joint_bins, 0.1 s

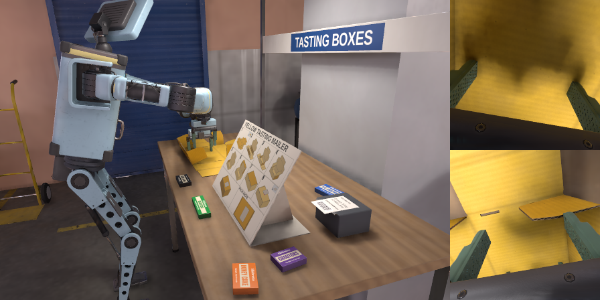R joints 96 32 -96 99 80 -80 -23, 460 -134 898, -1 0 -100, -100 -2 1, 90. L joints 85 12 -95 79 71 -77 -18, 470 23 815, 0 0 -100, 100 3 0, 110. Torso joints 479. Base. Camera 146 -1505 1326, 28 91 -31, 95 -30 -4

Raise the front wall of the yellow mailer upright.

129 126 124 125 129 132 127 209 128 128 128 128 128 128 128 255 128 128 128 128
